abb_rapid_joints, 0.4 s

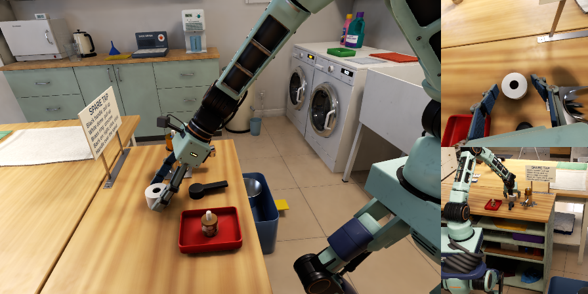R joints 11 37 -24 109 93 31 71, 609 -232 814, 62 1 -78, 1 -100 0, 86. Torso joints 241. Base. Camera 563 258 1206, -21 -84 -50, -96 27 -4
MoveAbsJ [11.1,36.8,-24.0,109.0,92.5,30.6,70.8], vmax, fine, tool0;
g_MoveTo 85.6;
Set_torso [240.9];
Set_base [0.0,0.0,0.0];

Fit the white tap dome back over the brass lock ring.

MoveAbsJ [11.1,36.8,-24.0,109.1,92.6,30.6,70.7], vmax, fine, tool0;
g_MoveTo 45.6;
Set_base [0.0,0.1,0.0];
